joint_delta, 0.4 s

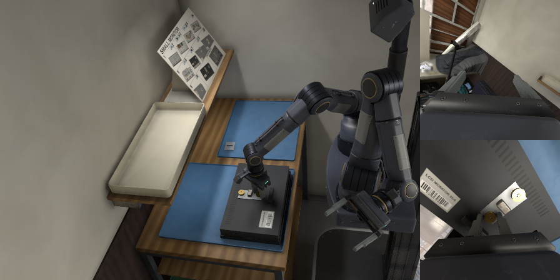R joints -61 72 -38 81 27 51 149, 443 114 83, 0 0 -100, 80 -60 0, 31. L joints 77 -31 -49 149 86 74 56, 115 469 372, 73 68 -8, 66 -66 35, 110. Torso joints 578. Base. Camera 139 1203 1370, 30 -70 -65, -95 -25 -17

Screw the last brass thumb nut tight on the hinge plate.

R569461615500352474073508 B500500500
